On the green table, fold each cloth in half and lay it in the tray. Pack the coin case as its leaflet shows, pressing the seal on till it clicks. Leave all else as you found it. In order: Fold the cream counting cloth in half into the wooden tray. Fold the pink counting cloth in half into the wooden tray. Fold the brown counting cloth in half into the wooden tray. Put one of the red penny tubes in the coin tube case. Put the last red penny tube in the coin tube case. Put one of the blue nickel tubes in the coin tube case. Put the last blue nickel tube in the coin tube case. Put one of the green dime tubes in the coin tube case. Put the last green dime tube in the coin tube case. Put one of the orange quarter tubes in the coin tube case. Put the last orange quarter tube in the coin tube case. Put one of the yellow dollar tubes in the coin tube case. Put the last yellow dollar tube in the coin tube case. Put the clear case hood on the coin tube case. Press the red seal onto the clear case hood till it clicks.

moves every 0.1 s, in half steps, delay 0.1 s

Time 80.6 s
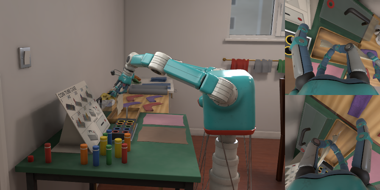C511 R468574704464593503588535467000t500490620i575500622m500501618r425500622e557537725 L464573657459590512420458543000t500510620i575500621m500499618r425500622e523523588

R472518502 L472518502502502508500
R478526502 L480524500502502506500
R486528502500500502500 L486524500
R492524500 L492520500500500502500
R498512502 L498510500
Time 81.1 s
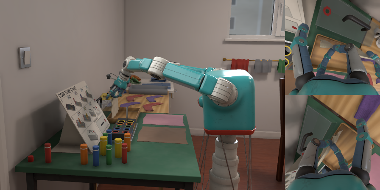C511 R462580705462592503587537467000t500490620i575500622m500501618r425500622e553541718 L458579658455588514423454544000t500510620i575500621m500499618r425500622e522529591

L502502500
hold
hold
hold
hold
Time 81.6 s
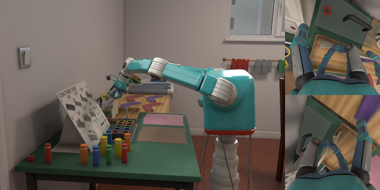C511 R461582705461592503587537467000t500490620i575500622m500501618r425500622e553542718 L457581658454588513423453544000t500510620i575500621m500499618r425500622e522530591

hold
hold
hold
hold
hold
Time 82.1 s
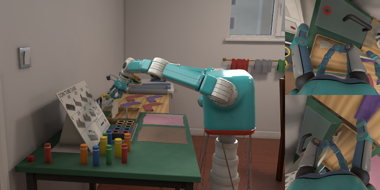C511 R461582705461592503587537467000t500490620i575500622m500501618r425500622e553542718 L457581658454588513423454544000t500510620i575500621m500499618r425500622e522530591

hold
R498498500 L498500498500500502500
R494500500502500502500 L494502498
R492504500502500504500 L492506500502500504500
R494506500 L492508500
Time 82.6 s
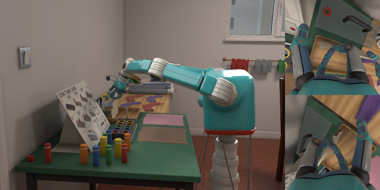C511 R460582705461592504586538467000t500490620i575500622m500501618r425500622e552542717 L456582658454588514424453544000t500510620i575500621m500499618r425500622e522531591

R496508500500502502500 L496510500
R500510500 L500512498
R502512500500500500500 L502514498
R504512500 L504514500
R504510500500500498500 L504514500500500498500
